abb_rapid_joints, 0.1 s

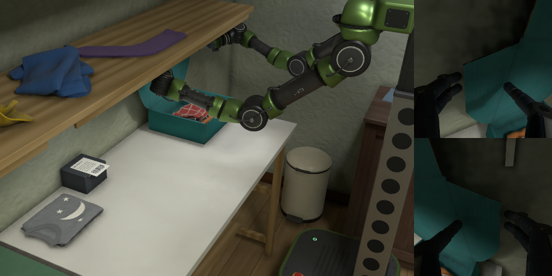R joints 12 41 66 76 -77 28, 864 -200 280, 91 36 -21, 36 -93 0, 74, tips 0 -46 145, 12 45 147, -12 45 147. L joints 10 42 64 76 -77 28, 869 177 280, 90 -38 -21, -39 -92 0, 73, tips 0 45 145, 12 -45 146, -12 -45 146. Torso joints 557. Base. Camera -144 1739 1040, 37 -79 -49, -90 -44 3
T_ROB_R: MoveAbsJ [11.7,41.4,65.9,76.4,-77.3,27.7], vmax, fine, tool0;
T_ROB_R: g_MoveTo 73.6;
T_ROB_R: Set_thumb [0.0,-45.8,145.3];
T_ROB_R: Set_index [11.5,44.9,146.7];
T_ROB_R: Set_middle [-11.5,44.9,146.9];
T_ROB_L: MoveAbsJ [9.8,42.4,64.4,76.0,-76.9,27.6], vmax, fine, tool0;
T_ROB_L: g_MoveTo 72.9;
T_ROB_L: Set_thumb [0.0,45.3,144.9];
T_ROB_L: Set_index [11.5,-44.9,146.3];
T_ROB_L: Set_middle [-11.5,-44.6,146.5];
Set_torso [556.8];
Set_base [0.0,0.0,0.0];

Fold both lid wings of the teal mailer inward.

T_ROB_R: MoveAbsJ [10.6,41.2,66.2,75.9,-76.3,28.0], vmax, fine, tool0;
T_ROB_R: g_MoveTo 74.2;
T_ROB_R: Set_thumb [0.0,-46.1,145.3];
T_ROB_R: Set_index [11.5,45.3,146.7];
T_ROB_R: Set_middle [-11.5,45.3,146.9];
T_ROB_L: MoveAbsJ [8.9,42.4,64.3,75.9,-75.9,27.3], vmax, fine, tool0;
T_ROB_L: g_MoveTo 73.0;
T_ROB_L: Set_thumb [0.0,45.6,144.9];
T_ROB_L: Set_index [11.5,-45.3,146.3];
Set_base [-0.1,-0.1,0.0];
